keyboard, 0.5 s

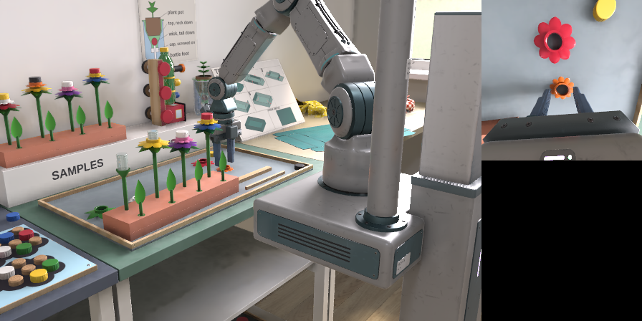R -57 452 1449, 1 100 -1, 68 0 74, 45. Base. Camera 1267, 0 30 95, 100 1 0

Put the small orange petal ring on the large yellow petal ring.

> f6 w1 e17
